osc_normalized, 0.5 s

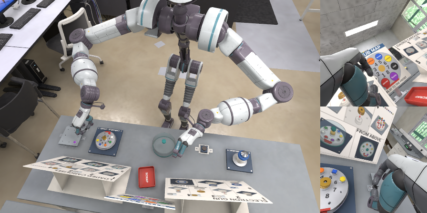R 732 -329 69, 6 -2 -100, 96 -27 6, 3, tips 24 41 133, 28 72 136, 9 55 80. L 702 249 174, 76 -13 -64, -63 12 -77, 14, tips 24 -34 133, 26 -83 136, 9 -54 93. Camera 1058 344 1104, -53 -26 -81, -42 91 -2

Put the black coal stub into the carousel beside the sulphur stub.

[-0.069, 0.430, -0.083, -0.004, -0.002, -0.231, 1.00, 0.000, 0.000, 0.000, 0.000, 0.000, 0.000, 0.000, 0.005, -0.011, 0.000, -0.001, 0.000, 0.000, 0.000, 0.000, 0.75, 0.000, 0.000, 0.000, 0.000, 0.000, 0.000, 0.000, 0.000, 0.000]
